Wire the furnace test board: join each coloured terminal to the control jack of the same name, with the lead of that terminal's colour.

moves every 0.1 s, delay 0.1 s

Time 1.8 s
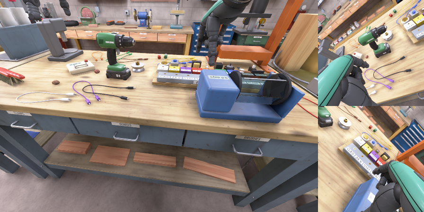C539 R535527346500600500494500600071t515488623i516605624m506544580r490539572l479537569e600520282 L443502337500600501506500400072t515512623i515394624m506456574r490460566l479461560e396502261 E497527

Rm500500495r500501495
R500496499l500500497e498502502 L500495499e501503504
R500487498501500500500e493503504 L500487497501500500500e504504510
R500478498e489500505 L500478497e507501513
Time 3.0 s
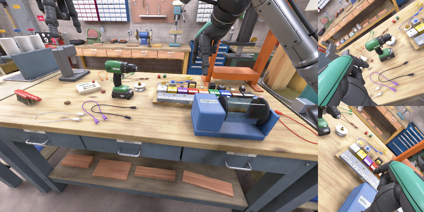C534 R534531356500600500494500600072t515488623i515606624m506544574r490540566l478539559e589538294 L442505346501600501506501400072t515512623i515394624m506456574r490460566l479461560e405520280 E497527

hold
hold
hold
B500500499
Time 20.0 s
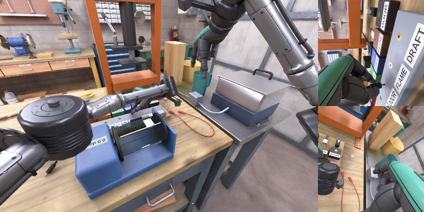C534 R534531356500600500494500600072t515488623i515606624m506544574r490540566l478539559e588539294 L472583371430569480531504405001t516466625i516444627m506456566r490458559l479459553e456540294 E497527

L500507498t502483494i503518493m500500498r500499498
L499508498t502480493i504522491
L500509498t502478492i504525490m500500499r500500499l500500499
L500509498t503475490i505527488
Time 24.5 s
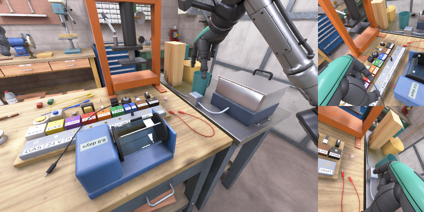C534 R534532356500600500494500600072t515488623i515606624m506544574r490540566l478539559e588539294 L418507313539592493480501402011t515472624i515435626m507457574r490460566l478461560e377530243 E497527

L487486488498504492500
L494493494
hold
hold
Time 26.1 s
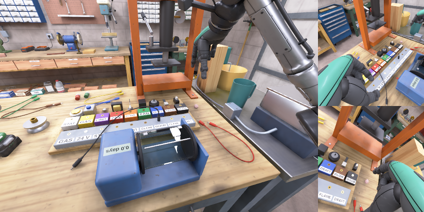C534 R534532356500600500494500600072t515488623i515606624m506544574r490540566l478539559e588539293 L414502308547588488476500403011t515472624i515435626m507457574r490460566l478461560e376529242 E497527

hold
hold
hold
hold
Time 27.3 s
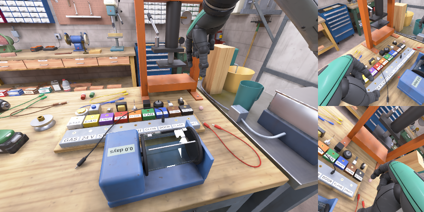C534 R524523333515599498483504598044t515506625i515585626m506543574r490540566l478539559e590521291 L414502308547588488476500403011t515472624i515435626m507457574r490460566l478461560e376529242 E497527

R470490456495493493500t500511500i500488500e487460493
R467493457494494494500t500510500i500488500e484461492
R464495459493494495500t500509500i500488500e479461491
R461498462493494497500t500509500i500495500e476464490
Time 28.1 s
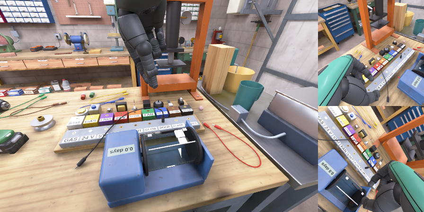C534 R491520303529595485466524591011t515527624i516562625m506543574r490540566l478539559e569490282 L414502308547588488476500403011t515472624i515435626m507457574r490460566l478461560e376529242 E497527

R449500509496494503500t500511497i501491497m500500498r500500498l501501499e457498503
R450502519497493504500t500501500i500501500m500501500r500499500l501500500e457506506
R453506524498493505500t499499501i499504501m500500501r500500501e460510507
R457514525498493506500t500496502m500500501l500500501e467515508
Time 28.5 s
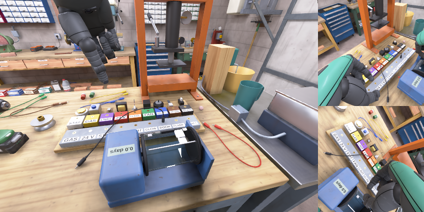C534 R470521309527595483457528586008t515530624i516562625m506544574r490540566l479539559e550491284 L414502308547588488476500403011t515472624i515435626m507457574r490460566l478461560e377529242 E497527

R461524523498493508500e474519511
R467535520499493509500e486523514
R474542517500493509500e497524515
R482548513500493510500e507531520
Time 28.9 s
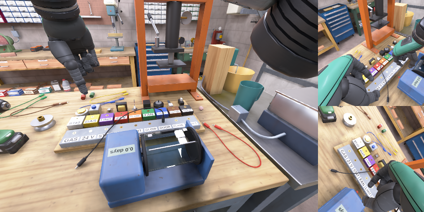C534 R456532316519597483447525581010t515528625i515564625m506544574r490540566l479539560e542497287 L414502308547588489476500403011t515472624i515435626m507457574r490460566l478461560e377529242 E497527

R487551510500494511500
R490552508500494512500
R490552507500494512500
R490552507500494513500e515533513
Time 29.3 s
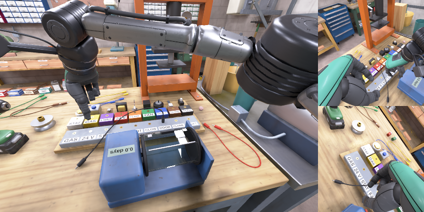C534 R450555320506598483436516575010t515529625i515564625m506544574r490541566l479539560e546510295 L414502308547588489476500403011t515472624i515435626m507457574r490460566l478461560e376529242 E497527

R490552507501494513500e515531510
R491550507501494512500
R492546506501494511500
R493538505501495507500
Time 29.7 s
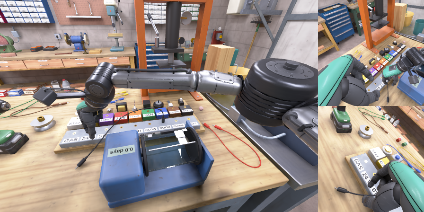C534 R444579324488598484427502568010t515529625i515564625m506544574r490541566l479539560e553528300 L414502308547588489476500403011t515472624i515435626m507457574r490460566l478461560e376529242 E497527

R495527504500497503500
R497513502
R499504501500500501500
hold
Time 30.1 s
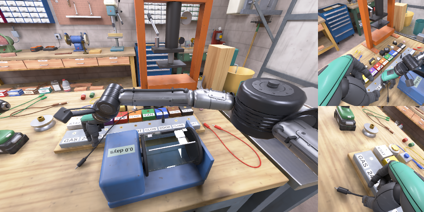C534 R442586325486597483425500566010t515529625i515564625m506544574r490541566l479539560e552533301 L414502308547588488476500403011t515472624i515435626m507457574r490460566l478461560e376529242 E497527

hold
hold
hold
R496504493
R491510485501500501500e495500500
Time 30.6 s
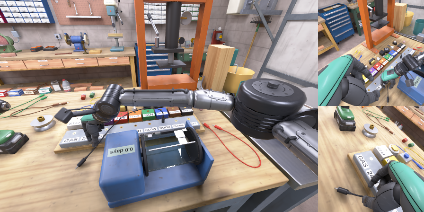C534 R442586325485597483425500566010t515529625i515564625m506544574r490541566l479539560e552534301 L414502308547588488476500403011t515472624i515435626m507457574r490460566l478461560e376529242 E497527

R487516479501500502500e492502500
R486518478501500502500
R489518483501500502500
R493517489
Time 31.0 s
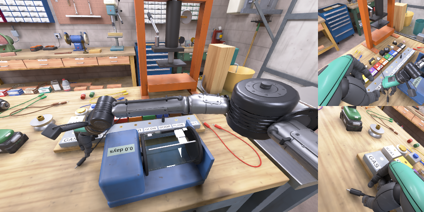C534 R437593316483597485425497566010t515529625i515564625m506544574r490541566l479539560e548535300 L414502308547588488476500403011t515472624i515435626m507457574r490460566l478461560e377529243 E497527

R498513495
R499509499
R500504500
Rt500504500i500497500
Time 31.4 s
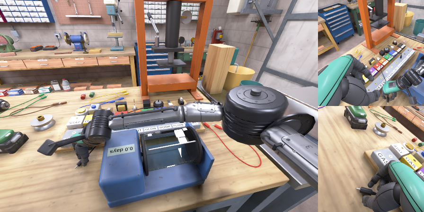C534 R435598314482597485425497566010t515529625i515564625m506544574r490541566l479539560e547537300 L414502308547588488476500403011t515472624i515435626m507457574r490460566l478461560e376529243 E497527

Rt500507500i501495500
hold
Rt500506500i501495500
Rt500502499i500499499
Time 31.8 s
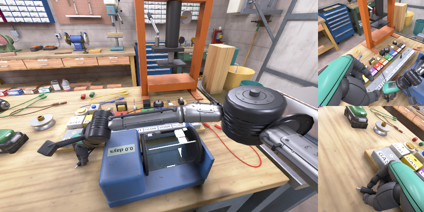C534 R436598314483597485425497566003t515534625i516560626m506544574r490541566l479539560e547537300 L414502308547588488476500403011t515472624i515435626m507457574r490460566l478461560e377529243 E497527

Rt500506498i500494498m500500499r500500499l500500499
R500500500t501510496i501490496m500500497r500500497l500500497
Rt501512496i502489496l501500497
R500499500m500500497r500500497
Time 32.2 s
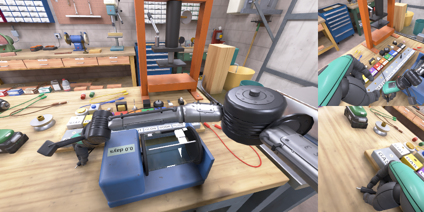C534 R436598314483597485425497566001t515535624i516559625m506544573r490541565l479539559e547537300 L414502308547588488476500403011t515472624i515435626m507457574r490460566l478461560e377529243 E497527

R500492500m500500497r500500497l501501497
R500485500i501490497m500500497
R501482500m500500497r500500497l500500498
R501484500m500500497r500500497l500500498e501490500
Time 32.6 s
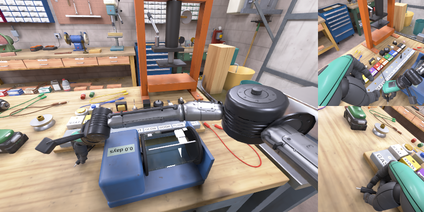C534 R436594314482597485425496566001t515535624i516559625m506544569r490540561l479540555e548535300 L414502308547588488476500403011t515472624i515435626m507457574r490460566l478461560e376529242 E497527

R500490500
Rm500500497r499501497l500501498
hold
hold
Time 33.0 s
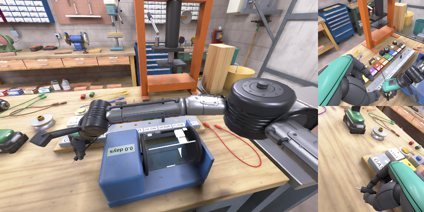C534 R436590314482597485425496566001t515535624i516559625m507544565r490541558l479540552e548533300 L414502308547588488476500403011t515472624i515435626m507457574r490460566l478461560e377529243 E497527

R504489502502501498500m500501498r500501499l500501499
R509478506504501496500
R515468511507500494500
R520463514509500492500r500502499e509470496
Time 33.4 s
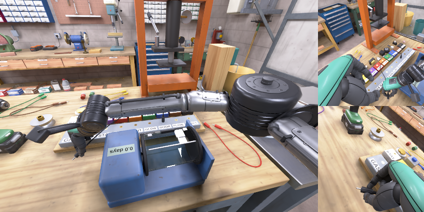C534 R438584316486598489425497567002t515535624i516559625m507545563r490542556l478542551e550528300 L414502308547588488476500403011t515472624i515435626m507457574r490460566l478461560e377529243 E497527

R526463519510500491500
R531468522511501491500
R536478525511501490500
R538484528510500490500
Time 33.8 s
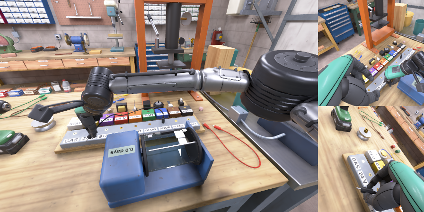C534 R449572324497600503425496566002t515535624i516559625m507545563r490543556l478542551e554520299 L414503308547588489476500403011t515472624i515435626m507457574r490460566l478461560e376530242 E497527

R540493530510500491500
R541498530510501491500e523490495
R541499529510501491500
R540500529509501492500
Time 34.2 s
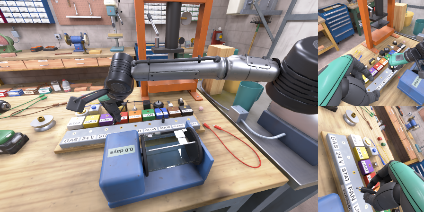C534 R469567339512597520425496566002t515535624i516559625m507545563r490543556l478542551e566514296 L414502308547588488476500403011t515472624i515435626m507457574r490460566l478461560e376529243 E497527

R540500530509500492500
R541501530510500491500
R541500530510501491500e518495494
R541500530510501491500
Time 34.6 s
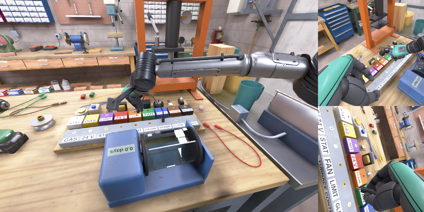C534 R487567352524591533425496566002t515535624i516559625m507545563r490543556l478542551e575513294 L414502308547588488476500403011t515472624i515435626m507457574r490460566l478461560e376529242 E497527

R541500529510501492500
R541503529509501492500
R541501530509500491500
R541501530510501491500e515501494
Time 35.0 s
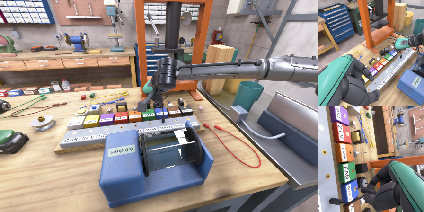C534 R503568364534583544425495566002t515535624i516559625m507545563r490543556l478542551e582514293 L414503308547588489476500403011t515472624i515435626m507457574r490460566l478461560e376529242 E497527

R540501530510501492500e512501495
R540502529510501492500e511503496
R539504528510500492500
R537508526510500492500
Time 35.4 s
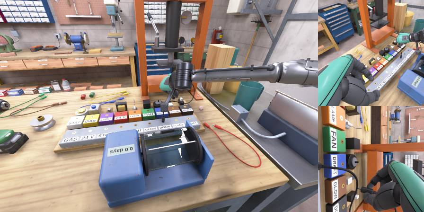C534 R521568378544571554426495567002t515535624i516559625m507545563r490543556l478542551e587515290 L414502308547588488476500403011t515472624i515435626m507457574r490460566l478461560e376529242 E497527

R529518520508501492500
R520526513507501494500
R510527506504500496500
R503521502
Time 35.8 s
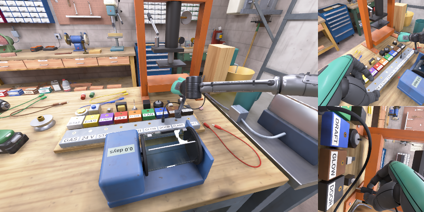C534 R534576387552558562426495567002t515535624i516559625m507545563r490543556l478542551e591523291 L414502308547588488476500403011t515472624i515435626m507457574r490460566l478461560e376529242 E497527

R500511500501500500500
hold
hold
hold
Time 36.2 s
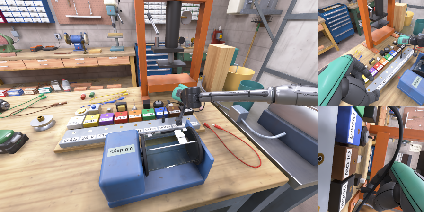C534 R535580388552557563425495566002t515535624i516559625m507545563r490543556l478542551e591524291 L414502308547588488476500403011t515472624i515435626m507457574r490460566l478461560e376529242 E497527

R502501498498500501500
R503502497497500502500e502495498
R502503497
R501504498499500500500
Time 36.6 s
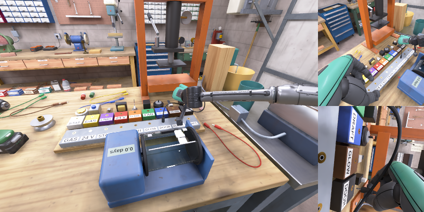C534 R535581387551560562426495567002t515535624i516559625m507545563r490543556l478542551e591523291 L414502308547588488476500403011t515472624i515435626m507457574r490460566l478461560e376529242 E497527

R501503499499500500500
hold
hold
hold
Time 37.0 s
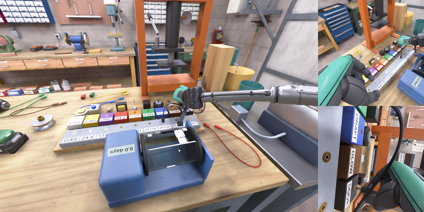C534 R536582387551560561425496567002t515535624i516559625m507545563r490543556l478542551e591524291 L414502308547588488476500403011t515472624i515435626m507457574r490460566l478461560e376529242 E497527

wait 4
Rt503518493i503483493m500500501r500499501
R500501500t504526489i505475489
R500503500t504527489i505474488
R500504500m500500499r500501499
R500504499
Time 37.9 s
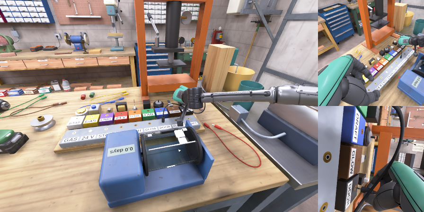C534 R536583387551560561425496567000t515536624i516558625m507545564r490542557l478542551e591524291 L414502308547588488476500403011t515472624i515435626m507457574r490460566l478461560e376529242 E497527

R500505499t504526488
R501506499
R501506499
R502507499
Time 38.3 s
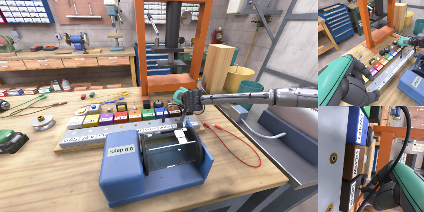C534 R536585387551560561425496566000t515537624i516559625m507545563r490543556l478542551e591525291 L414502308547588489476500403011t515472624i515435626m507457574r490460566l478461560e376529243 E497527

R502507499
R502508499t503526489
R502509499
R503509499
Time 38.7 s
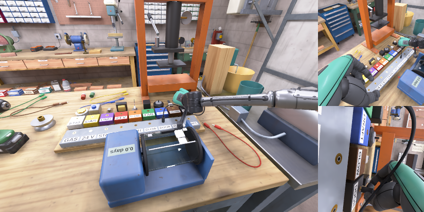C534 R536586387551560562425495566000t514537624i516559625m507545563r490543556l478542551e592526292 L414502308547588489476500403011t515472624i515435626m507457574r490460566l478461560e377529243 E497527

hold
R501504500
R500501500
R500499501
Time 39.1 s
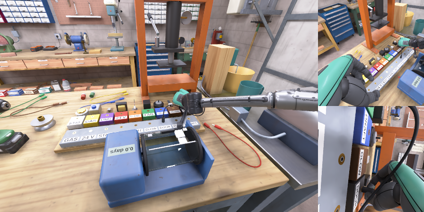C534 R536586387551560562425495566000t514537624i516559625m507545563r490543556l478542551e591526292 L414502308547588488476500403011t515472624i515435626m507457574r490460566l478461560e376529243 E497527

R500497501
R500497500
hold
Rt503527488i505473488
